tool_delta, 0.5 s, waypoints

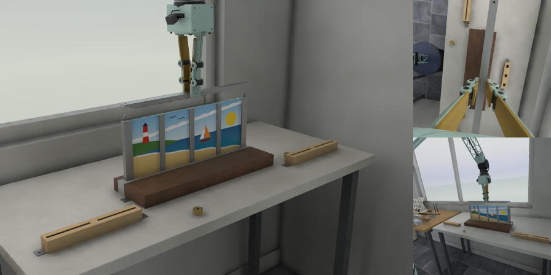R -43 297 1390, 2 100 -2, -65 3 76, 22. Base. Camera 567, 0 31 95, 100 -1 0

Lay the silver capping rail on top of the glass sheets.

R500506517497500500478 B500500500
